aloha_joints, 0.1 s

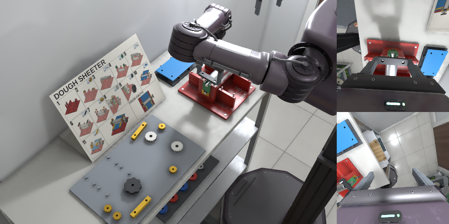R joints 128 65 -136 105 -76 12 -36, 446 -376 217, 0 0 -100, -33 -94 0, 110. L joints 100 23 -113 104 -70 4 80, 433 67 147, 0 0 -100, 100 1 0, 83. Torso joints 840. Base. Camera -117 969 1206, 41 -48 -77, -77 -64 0
[1.738, 0.404, -1.965, 1.820, -1.215, 0.064, 1.404, 0.76, 2.241, 1.142, -2.376, 1.834, -1.331, 0.202, -0.628, 1.00, 0.840, 0.000, 0.000, 0.000]

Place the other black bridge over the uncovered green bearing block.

[1.731, 0.405, -1.970, 1.815, -1.209, 0.058, 1.398, 0.67, 2.240, 1.142, -2.376, 1.834, -1.331, 0.202, -0.628, 1.00, 0.840, 0.000, 0.000, 0.000]
